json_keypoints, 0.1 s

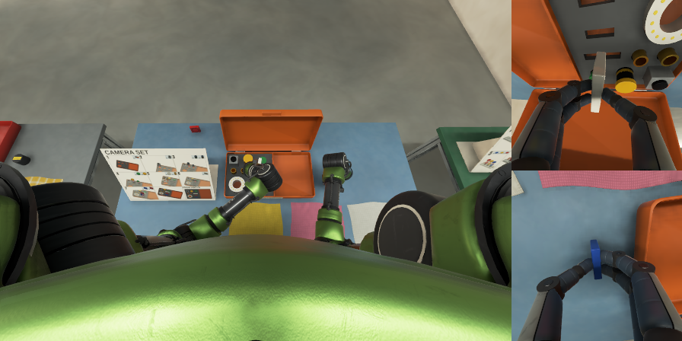R 380 -360 52, 0 5 -100, 3 100 5, 7, tips 0 -12 144, 12 12 146, -12 11 146. L 425 -14 133, 47 -17 -87, 22 97 -7, 8, tips 0 13 145, 12 -12 147, -12 -12 147. Base. Head 0 69. Camera 89 -1 953, 36 0 -93, 0 -100 0
{"right": {"points": [380.6, -366.0, 171.6, 379.8, -373.6, 51.1, 380.6, -347.1, 52.3], "thumb": [0.0, -12.3, 144.4], "index": [11.5, 11.6, 146.0], "middle": [-11.5, 11.3, 146.2]}, "left": {"points": [368.7, 6.2, 236.8, 427.9, -0.2, 131.6, 421.6, -27.9, 133.6], "thumb": [0.0, 13.3, 145.0], "index": [11.5, -12.2, 146.7], "middle": [-11.5, -12.2, 146.7]}, "base": [0.0, 0.0, 0.000], "head": [0.000, 1.199]}

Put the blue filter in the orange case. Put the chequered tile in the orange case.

{"right": {"points": [380.6, -365.9, 171.8, 379.9, -370.3, 51.4, 380.5, -350.4, 52.3], "thumb": [0.0, 1.5, 137.5], "index": [11.5, -0.3, 141.1], "middle": [-11.5, -1.4, 140.7]}, "left": {"points": [376.9, 10.1, 237.8, 429.3, -6.0, 130.6, 420.8, -24.1, 131.0], "thumb": [0.0, -0.8, 139.0], "index": [11.5, 1.6, 140.8], "middle": [-11.5, 1.6, 140.7]}, "base": [0.0, 0.1, 0.000], "head": [0.000, 1.197]}
